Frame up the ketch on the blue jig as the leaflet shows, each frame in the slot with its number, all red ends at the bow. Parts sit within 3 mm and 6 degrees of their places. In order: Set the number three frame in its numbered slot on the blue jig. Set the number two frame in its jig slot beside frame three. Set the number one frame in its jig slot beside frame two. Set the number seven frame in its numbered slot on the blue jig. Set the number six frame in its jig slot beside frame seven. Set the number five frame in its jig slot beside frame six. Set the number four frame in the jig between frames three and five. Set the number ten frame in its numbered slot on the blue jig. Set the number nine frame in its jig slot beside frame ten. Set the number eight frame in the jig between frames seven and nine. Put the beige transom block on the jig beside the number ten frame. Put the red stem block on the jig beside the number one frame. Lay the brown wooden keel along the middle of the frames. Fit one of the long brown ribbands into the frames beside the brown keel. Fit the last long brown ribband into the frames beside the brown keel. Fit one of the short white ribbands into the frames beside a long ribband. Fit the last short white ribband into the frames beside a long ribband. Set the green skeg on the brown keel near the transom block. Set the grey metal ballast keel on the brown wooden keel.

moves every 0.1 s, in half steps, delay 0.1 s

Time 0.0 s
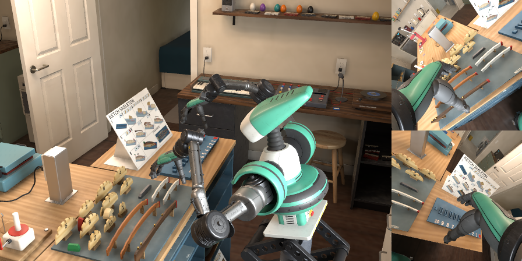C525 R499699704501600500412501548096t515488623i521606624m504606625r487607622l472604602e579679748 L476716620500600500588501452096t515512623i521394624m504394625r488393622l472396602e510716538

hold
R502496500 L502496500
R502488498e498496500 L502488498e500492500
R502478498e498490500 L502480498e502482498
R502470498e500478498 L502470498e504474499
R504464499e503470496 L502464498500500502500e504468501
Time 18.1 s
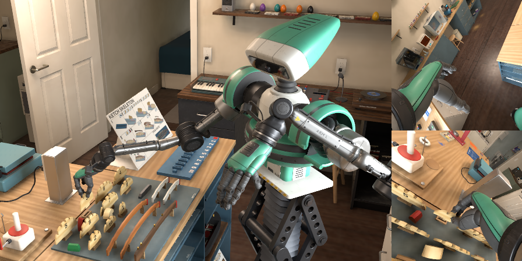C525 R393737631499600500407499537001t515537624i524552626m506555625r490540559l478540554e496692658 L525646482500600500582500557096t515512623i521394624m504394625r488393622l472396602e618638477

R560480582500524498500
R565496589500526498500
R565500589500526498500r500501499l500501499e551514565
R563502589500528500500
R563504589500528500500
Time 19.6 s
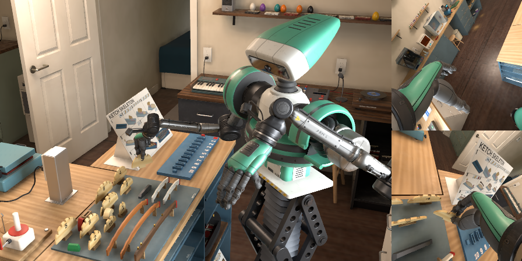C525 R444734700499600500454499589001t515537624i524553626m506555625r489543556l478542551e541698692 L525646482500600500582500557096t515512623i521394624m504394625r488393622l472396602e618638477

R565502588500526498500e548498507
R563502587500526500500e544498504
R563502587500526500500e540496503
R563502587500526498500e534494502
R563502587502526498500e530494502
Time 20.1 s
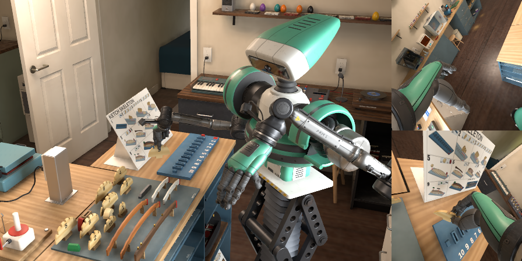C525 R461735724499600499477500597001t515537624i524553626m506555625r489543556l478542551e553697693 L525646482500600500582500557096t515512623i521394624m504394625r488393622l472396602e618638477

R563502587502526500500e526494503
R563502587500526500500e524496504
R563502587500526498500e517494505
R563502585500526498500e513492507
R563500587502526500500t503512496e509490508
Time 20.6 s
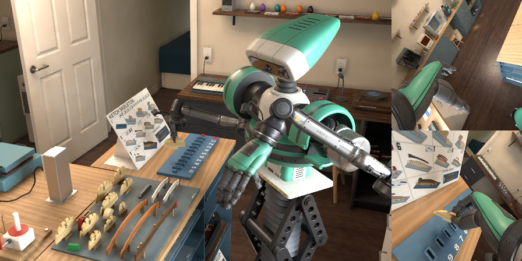C525 R478735748500600500501500600001t515537624i524553626m506555625r489543556l478542551e559696694 L525646482500600500582500557096t515512623i521394624m504394625r488393622l472396602e618638477

R563502587502526500500e506490509
R563502585500526500500
R563504585500526500500
R560508582502524498500
R547516566502520498500
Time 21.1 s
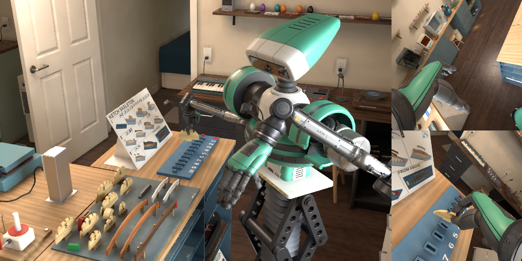C525 R496736772499600499525501597001t515537624i524553626m506555625r489543556l478542551e558693697 L525646482500600500582500557096t515512623i521394624m504394625r488393622l472396602e618638477

R534526547500514500500
R518526526500508500500
R504522509
R498514500
R500506498
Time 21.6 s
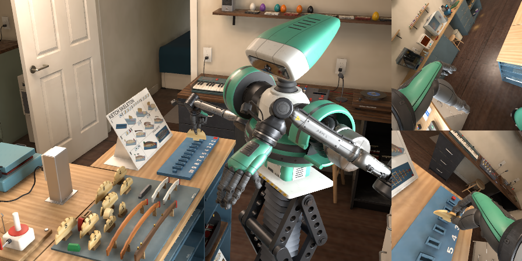C525 R502742780500600499534501594001t515537624i524553626m506555625r489543556l478542551e556692698 L525646482500600500582500557096t515512623i521394624m504394625r488393622l472396602e618638477

hold
R500500500
hold
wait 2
R500502500502502498500
R500506502503508496500
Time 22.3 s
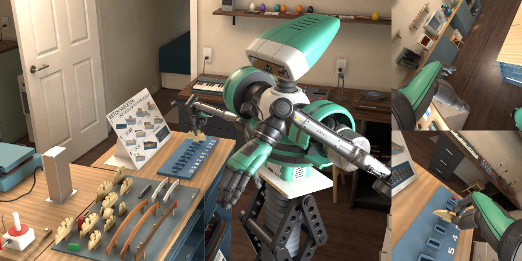C525 R502743780500600500534500594001t515537624i524553626m506555625r489543556l478542551e556692698 L525646482500600500582500557096t515512623i521394624m504394625r488393622l472396602e618638477

R499508504503512496500
R499508504503512496500
R499508504503510496500
R502508502
R500510500
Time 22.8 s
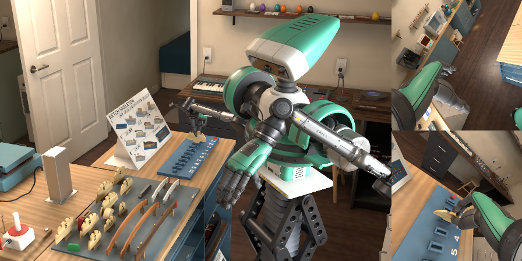C525 R502745781503600502543497590001t515537624i524553626m506555625r489543556l478542551e552692698 L525646482500600500582500557096t515512623i521394624m504394625r488393622l472396602e618638477

R500512500
R500512500
R500510500e502496502
R500510500
R500506500
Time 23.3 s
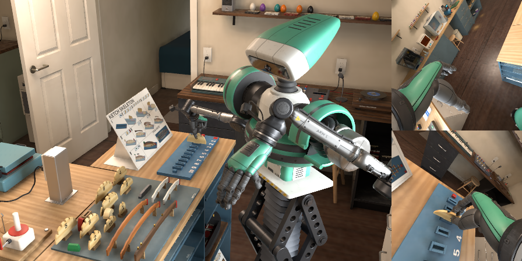C525 R502749781503600502542496590001t515537624i524553626m506555625r489543556l478542551e552692698 L525646482500600500582500557096t515512623i521394624m504394625r488393622l472396602e618638477

hold
hold
R500504500
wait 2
R500502500t502507498i499496499m500497499
R500500500t500501500i500499500m500499500
Rt500499500i500501500m500501500
Rt500499500i500502500m500502500
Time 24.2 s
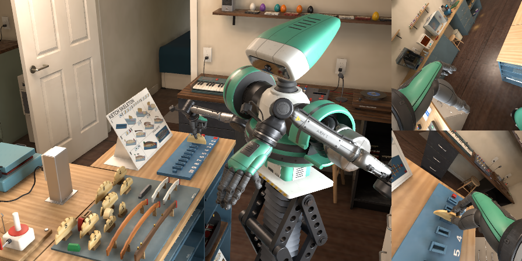C525 R502749781503600502542496590003t515536625i525553626m506555626r489543556l478542551e552692698 L525646482500600500582500557096t515512623i521394624m504394625r488393622l472396602e619638477

R500500500t500498500i500502500m500503500
R500498500t500498500i500503500m500503500
R500494500t500493500i499510500m500507500r500499502l500499501
R500490500t500490499i499513499m500511499r500498506l501497503
R498478498t500493500m500509500r500499504l500499503
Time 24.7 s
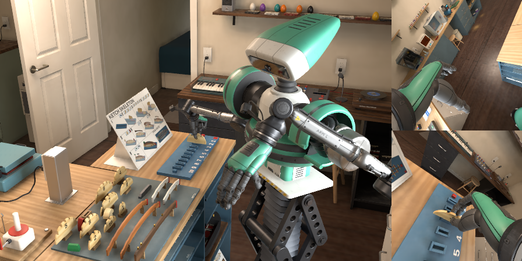C525 R502748781503600502542497590019t515529625i524563626m506564625r490542558l478541553e552692698 L525646482500600500582500557096t515512623i521394624m504394625r488393622l472396602e619638477

R495464493500498500500r501497504l501499505
R486454469500492500500t500499500r501498504
R474454442500486500500l501499504
R465470418500480500500r500500502l500500502
R457488404500478500500r500500502l500500502e526516479
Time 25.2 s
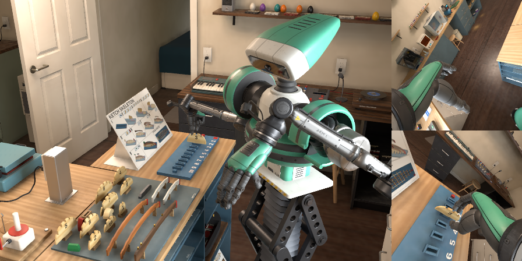C525 R497738770503600503534496594028t515525624i524568625m506569625r491539564l479539559e557694696 L525646482500600500582500557096t515512623i521394624m504394625r488393622l472396602e618638477

R452498399498476500500r499501501
R452502397498476500500r499501501
R450502397498476500500r500501501
R452504397498476500500
R452502399498476500500e502508488
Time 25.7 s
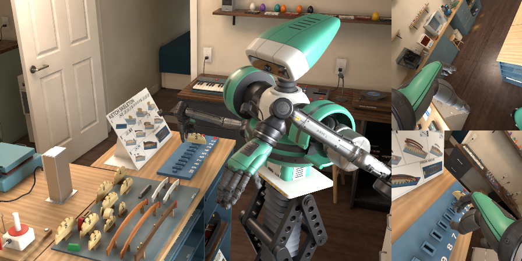C525 R484738743502600503512496599028t515525624i524568625m506569625r490540566l478539560e561698689 L525646482500600500582500557096t515512623i521394624m504394625r488393622l472396602e618638477

R452502399498476500500e497506493
R452502399498474500500e491508492
R452502399498474500500e485512491
R452502399498476500500e479510492
R452502399498476500500e475510491
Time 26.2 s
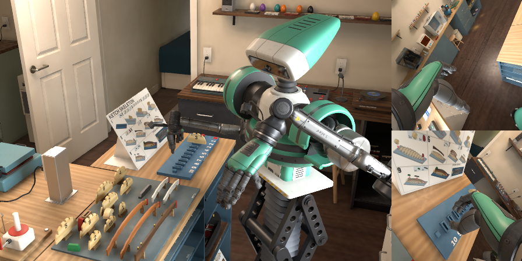C525 R471738715502600503489497599028t515525624i524568625m506569625r490540566l478539560e558701687 L525646482500600500582500557096t515512623i521394624m504394625r488393622l472396602e618639477

R452500399498476502500e469510490
R454502400498476502500e465510489
R454502400498476500500e459510488
R452500399498476500500e456510486
R452502399498476500500e452510483
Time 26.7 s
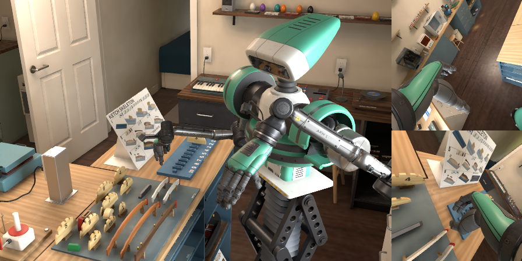C525 R458739688501600503467498594028t515525624i524568625m506569625r490540566l478539560e548703684 L525646482500600500582500557096t515512623i521394624m504394625r488393622l472396602e618638477

R454502400498476500500
R454502400498476500500
R454502400498476502500
R454502400498476502500
R452500399498476500500
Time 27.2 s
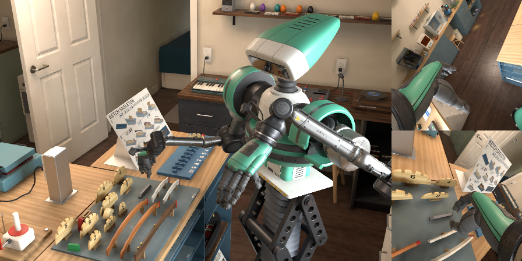C525 R446739661501600502447498585028t515525624i524568625m506569625r490540566l478539560e534706676 L525646482500600500582500557096t515512623i521394624m504394625r488393622l472396602e618638477

R452500399498476500500
R454500400498476502500e447500459
R454502400498476502500
R454502400498476500500
R454500400498474500500
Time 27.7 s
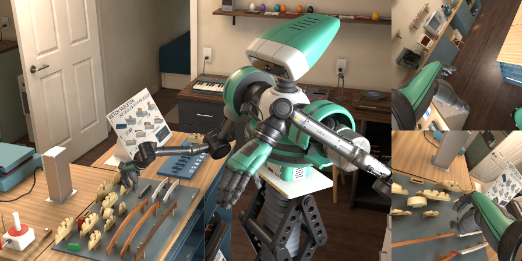C525 R433740633501600502429499571028t515525624i524568625m506569625r490540566l478539560e519706663 L525646482500600500582500557096t515512623i521394624m504394625r488393622l472396602e618638477

R454500400498474502500
R454502400498476502500
R454502400498476502500
R454502400498476502500
R454502400498476500500
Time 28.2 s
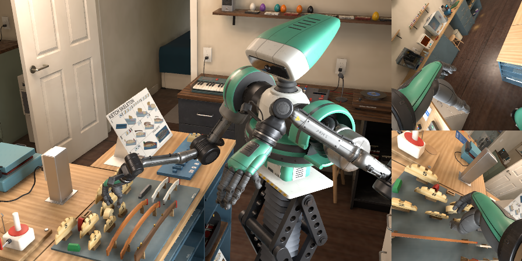C525 R420740606500600501415499553028t515525624i524568625m506569625r490540566l478539560e507702646 L525646482500600500582500557096t515512623i521394624m504394625r488393622l472396602e618638477

R454502400498476500500e455464437
R455502402498478502500e451454446
R463506418498480502500e460456452
R471510438498484502500
R484516464
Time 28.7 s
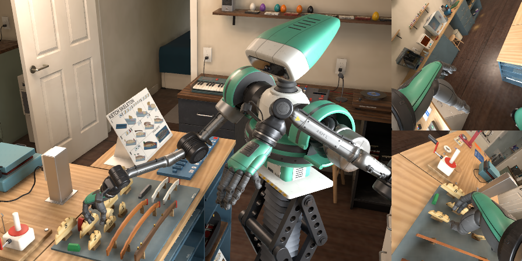C525 R409742583500600501406500535028t515525624i524568625m506569625r490540566l478539560e496691631 L525646482500600500582500557096t515512623i521394624m504394625r488393622l472396602e618638477

R494516487498496500500
R498512498
R500506500
hold
hold
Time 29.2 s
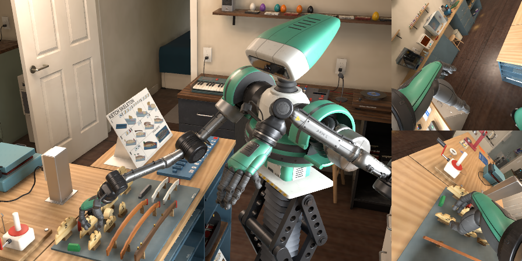C525 R408744581500600500406500534028t515525624i524568625m506569625r490540566l478539560e496690629 L525646482500600500582500557096t515512623i521394624m504394625r488393622l472396602e618638477

hold
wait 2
R500510500t500505500i500495500m500495500
R500520500498500500500
R500526500i500495500m500494500
R500530500t500504500i500495500m500494500
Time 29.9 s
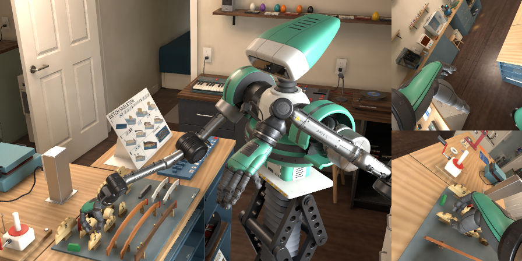C525 R408748581500600499406501534018t515530624i524564625m506563626r490540566l478539560e496690629 L525646482500600500582500557096t515512623i521394624m504394625r488393622l472396602e618638477

R500526500t500504500i500495500m500494500
R500518500t500504500i500495500m500494500
Rt500504500i500495500m500494500
Rt500504500i500495500m500494500
R502500500t500504500i500494500m500495500
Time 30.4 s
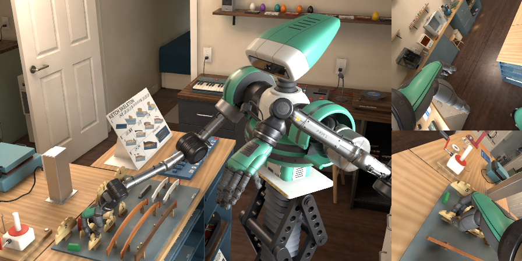C525 R408752581500600499406500534005t515535624i524556626m507554626r490540566l478539560e496690627 L525646482500600500582500557096t515512623i521394624m504394625r488393622l472396602e618638477

Rt500501500m500498499
Rt500505498i499498499m499497498r500500499l500500499
Rt501510496i499498498m499495497r500500497l500500497
Rt501513496i499497498m499494497l501500497
R500498500i499496498r500500497
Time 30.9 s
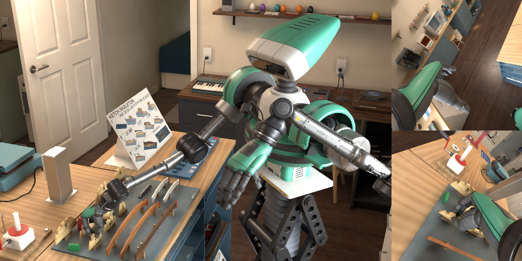C525 R408752581500600499406500534002t515536624i524554625m506553626r490540564l479539557e497690627 L525646482500600500582500557096t515512623i521394624m504394625r488393622l472396602e618638477

R500486500i499495498r500500497l501501498
R500470502l501500498
R503454507500502500500r500500497l500500498
R509444518500504500500l500500498
R522446547500510500500r500500497l500500498
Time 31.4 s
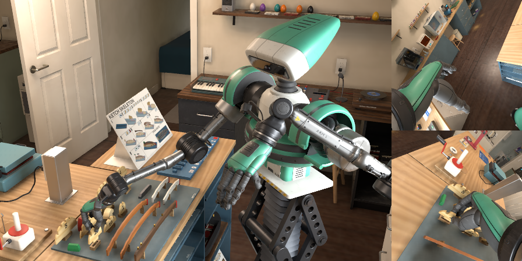C525 R409743582500600499406500535001t515537624i524554625m506553626r491540560l479540554e497692631 L525646482500600500582500557096t515512623i521394624m504394625r488393622l472396602e618638477

R534456578500516498500
R543474596500520498500r499501498l500501498
R546486602500522500500e532530581
R547492605500522500500
R547494605500522498500r500501499l500501499
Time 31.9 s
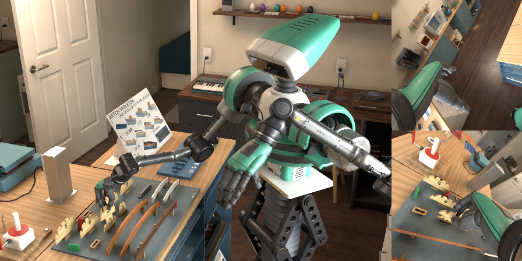C525 R420736607499600499414500551001t515537624i524554625m506553626r490541557l479541552e505700651 L525646482500600500582500557096t515512623i521394624m504394625r488393622l472396602e618638477

R548496603502524498500
R548494603502524498500
R547494605500522498500r500502499
R547494605500522498500
R547494605502524498500
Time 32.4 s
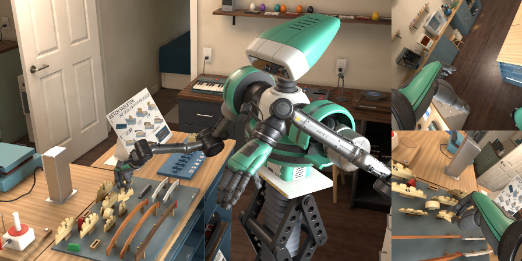C525 R433734634500600499426501568001t515537624i524554625m506553626r490543556l478542551e518704669 L525646482500600500582500557096t515512623i521394624m504394625r488393622l472396602e618638477

R547494605502524500500e549494564
R547494605500522500500
R547494605500522498500
R547494605502524498500
R547494605502524498500
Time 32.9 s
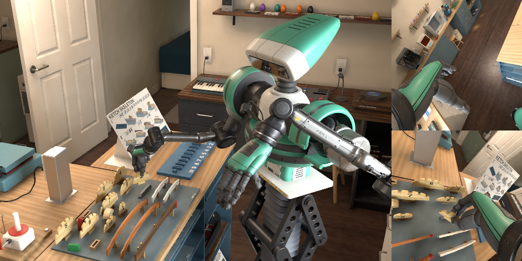C525 R446733662500600500442500582001t515537624i524554625m506553626r490543556l478542551e533702684 L525646482500600500582500557096t515512623i521394624m504394625r488393622l472396602e618638477

R548494603500522500500
R548494603500522500500
R548494603502522498500e558484525
R548494603502522498500e555484523
R548492603502524500500e552486514
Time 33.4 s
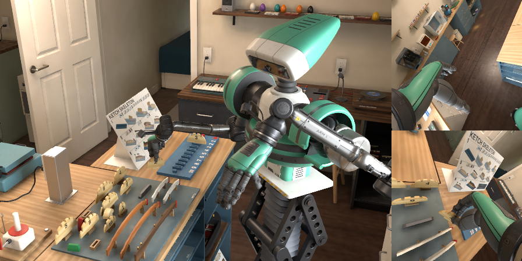C525 R459731690500600500460500592001t515537624i524554625m506553626r490543556l478542551e550698692 L525646482500600500582500557096t515512623i521394624m504394625r488393622l472396602e618638477

R548494603500524500500e550490507
R548492603502522498500
R548494603502522498500
R548494603502522500500
R548494601500522500500e528490505
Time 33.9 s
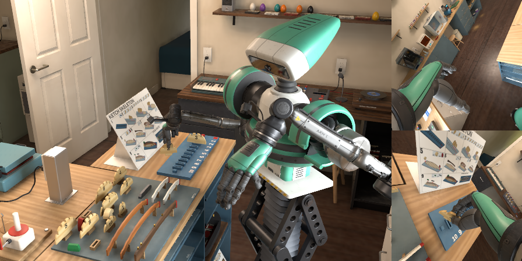C525 R472729718500600500480500598001t515537624i524554625m506553626r490543556l478542551e561696693 L525646482500600500582500557096t515512623i521394624m504394625r488393622l472396602e618638477

R548492601500522498500e521488508
R548492603502522498500e515488507
R546492602502522500500e511488508
R546494600502522500500e506488511
R548494601502522500500e500488512
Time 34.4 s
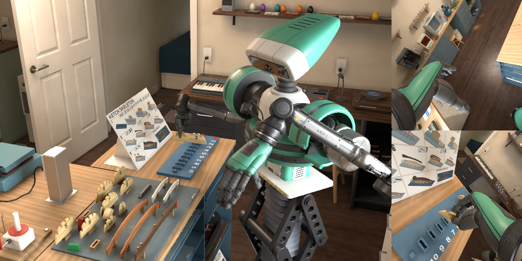C525 R485727746500600500501500600001t515537624i524554625m506553626r490543556l478542551e565693695 L525646482500600500582500557096t515512623i521394624m504394625r488393622l472396602e618638477

R548492603502522500500e495488515
R546492602502522500500e490484519
R546494600502524500500e486484522
R546494600502524500500
R546502600502522498500
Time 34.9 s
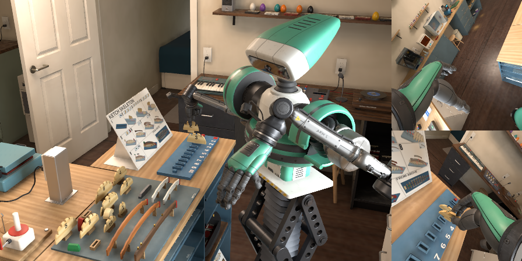C525 R498726773500600500522500598001t515537624i524554625m506553626r490543556l478542551e562689700 L525646482500600500582500557096t515512623i521394624m504394625r488393622l472396602e618639477

R540526591502518498500t500511496
R535554576502516500500
R520574546502510500500
R507580518
R500562502
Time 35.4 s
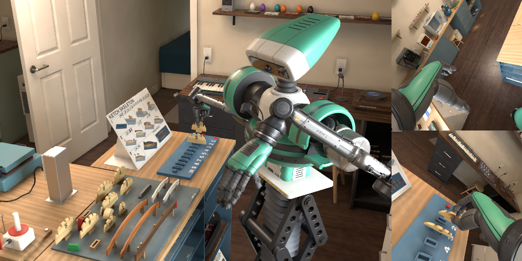C525 R505740790500600500533500594001t515537624i524554625m506553626r490543556l478542551e555687702 L525646482500600500582500557096t515512623i521394624m504394625r488393622l472396602e618639477

R500536498
R498516498
R498508500
hold
hold
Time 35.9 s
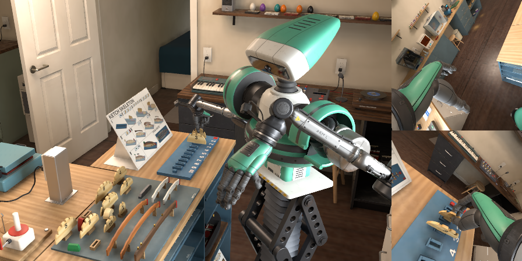C525 R505745790500600501533499594001t515537624i524554625m506553626r490543556l478542551e554689702 L525646482500600500582500557096t515512623i521394624m504394625r488393622l472396602e618639477

hold
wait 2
R500502500498500500500
R501506504496500497500
R499508506
R500510502
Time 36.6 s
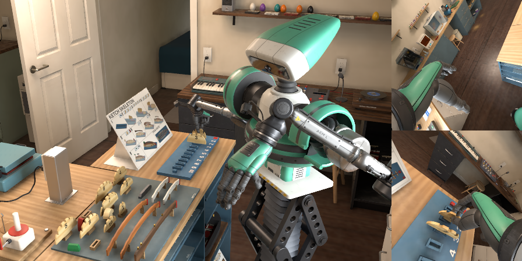C525 R505746790501600499533500594001t515537624i524554625m506553626r490543556l478542551e552688702 L525646482500600500582500557096t515512623i521394624m504394625r488393622l472396602e618639476

R500510500
R500512500
R500510500
R500510500
R500510500
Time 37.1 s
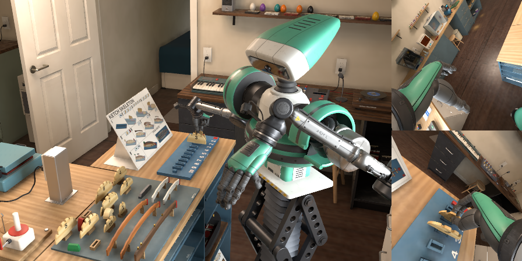C525 R505749790501600499533500594001t515537624i524554625m506553626r490543556l478542551e551688702 L525646482500600500582500557096t515512623i521394624m504394625r488393622l472396602e618639476

R500506500
hold
hold
Rt500507498i499497499m500496498
R500500500t500502500i500499500m500499500e503494505
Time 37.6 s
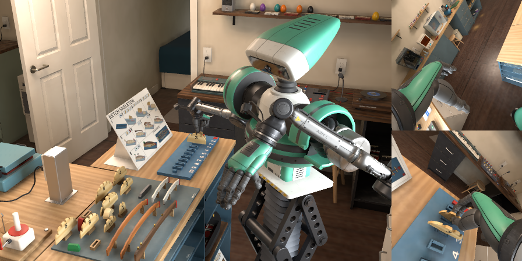C525 R505750790501600500533500594001t514537624i524554625m506553626r490543556l478542551e551689702 L525646482500600500582500557096t515512623i521394624m504394625r488393622l472396602e618639476

Rt500499500i500501500m500501500
Rt500499500i500501500m500502500
R500500500498500500500t500498500i500502500m500502500
R500496500t500498500i500503500m500503500
R500494500t500494500i500508500m500509500r500499502l500499501
